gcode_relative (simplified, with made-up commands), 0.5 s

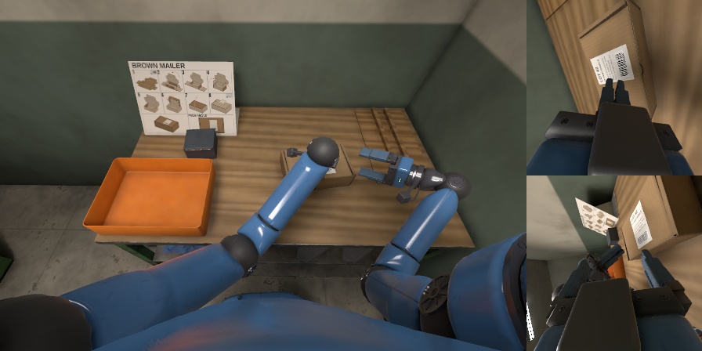R 505 -341 1010, 59 76 -27, -3 -31 -95, 94. L 550 -225 964, 49 -26 -83, -74 39 -56, 8. Base. Head -3 56. Camera 101 -4 1565, 56 -3 -83, -5 -100 0

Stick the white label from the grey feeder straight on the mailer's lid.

T2 G91 G1 X2.9 Y81.6 Z43.1 A-3.5 B-6.8 C0.0 S83.6
